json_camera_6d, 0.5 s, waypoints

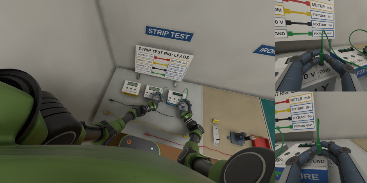R 384 79 932, 13 -87 48, 99 12 -6, 5, tips 0 -16 145, 12 7 146, -12 7 146. L 181 28 954, 57 -72 39, 82 54 -19, 5, tips 0 13 145, 12 -10 146, -12 -9 146. Base. Camera 936, 0 -46 -89
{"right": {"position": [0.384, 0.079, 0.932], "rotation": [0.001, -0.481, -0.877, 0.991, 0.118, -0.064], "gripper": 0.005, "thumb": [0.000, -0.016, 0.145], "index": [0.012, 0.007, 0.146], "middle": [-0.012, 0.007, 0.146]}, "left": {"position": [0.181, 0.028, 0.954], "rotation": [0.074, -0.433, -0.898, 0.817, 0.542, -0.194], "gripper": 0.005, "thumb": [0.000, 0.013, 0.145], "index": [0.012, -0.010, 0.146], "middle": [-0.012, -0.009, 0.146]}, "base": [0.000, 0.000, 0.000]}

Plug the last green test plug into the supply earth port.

{"right": {"position": [0.383, 0.086, 0.944], "rotation": [0.004, -0.494, -0.869, 0.991, 0.120, -0.064], "gripper": 0.000, "thumb": [0.000, 0.019, 0.123], "index": [0.012, -0.019, 0.131], "middle": [-0.012, -0.018, 0.132]}, "left": {"position": [0.178, 0.036, 0.966], "rotation": [0.085, -0.445, -0.892, 0.818, 0.542, -0.193], "gripper": 0.000, "thumb": [0.000, -0.021, 0.123], "index": [0.012, 0.016, 0.132], "middle": [-0.012, 0.017, 0.132]}, "base": [0.000, 0.000, 0.000]}
